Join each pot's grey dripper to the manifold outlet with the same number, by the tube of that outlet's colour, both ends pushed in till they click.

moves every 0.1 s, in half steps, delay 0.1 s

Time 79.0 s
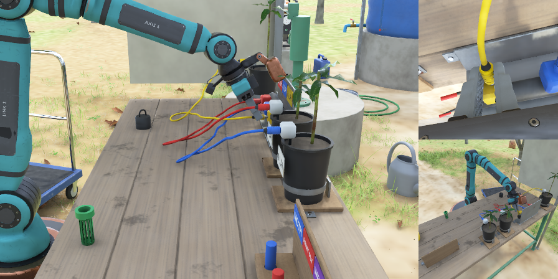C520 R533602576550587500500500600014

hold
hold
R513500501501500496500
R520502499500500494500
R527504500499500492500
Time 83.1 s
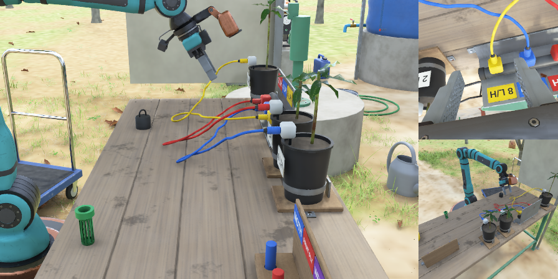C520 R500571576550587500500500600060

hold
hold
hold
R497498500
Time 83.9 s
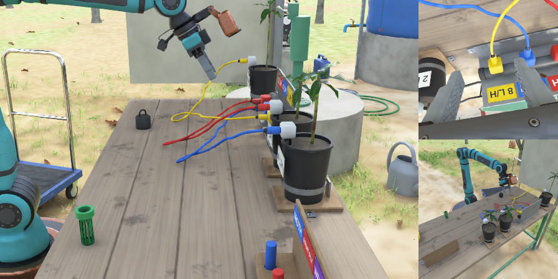C520 R499571576550587500500500600060

done
